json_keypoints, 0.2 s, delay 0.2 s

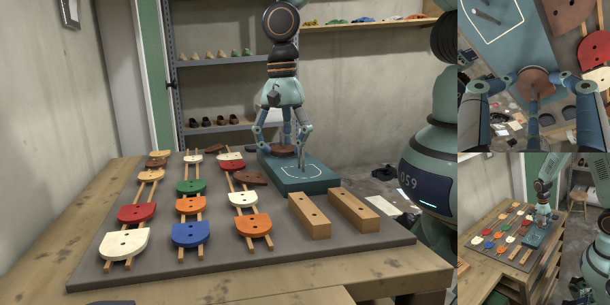R 339 -72 54, 0 2 -100, 54 -84 -1, 58, tips 0 -38 146, 33 17 146, -32 18 146. Base. Camera 525 537 229, -10 -96 -28, -99 12 -7
{"arm": {"points": [338.5, -73.5, 173.9, 317.5, -38.8, 54.3, 359.9, -104.6, 53.4], "thumb": [0.0, -38.2, 146.4], "index": [32.7, 17.5, 145.7], "middle": [-31.6, 17.6, 145.7]}, "base": [0.0, 0.0, 0.000]}

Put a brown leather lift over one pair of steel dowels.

{"arm": {"points": [338.4, -73.4, 172.9, 316.1, -36.8, 53.4, 360.8, -106.4, 52.4], "thumb": [0.0, -41.9, 146.2], "index": [35.9, 18.6, 145.8], "middle": [-34.1, 19.4, 145.9]}, "base": [0.0, 0.1, 0.000]}
